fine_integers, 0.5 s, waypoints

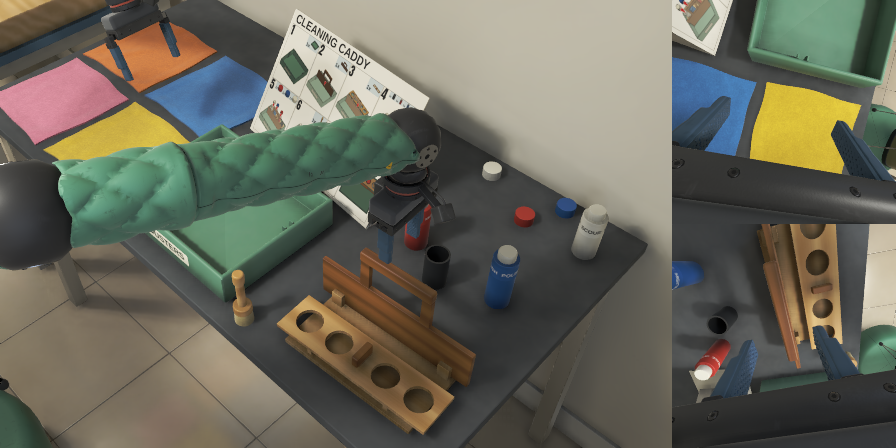R 872 -680 1057, 0 0 -100, -97 -22 0, 61. L 795 44 1024, 7 -40 -91, -98 -17 0, 110. Base. Camera 329 -1262 1929, 40 56 -72, 81 -59 0
87236,-68042,105739,-24558,19586,44,6100,79533,4359,102448,21737,-18250,4575,11000,0,0,0

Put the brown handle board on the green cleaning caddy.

87289,-68189,99948,-24554,19576,-29,4455,79537,4334,102441,21737,-18251,4573,11000,-2,0,0
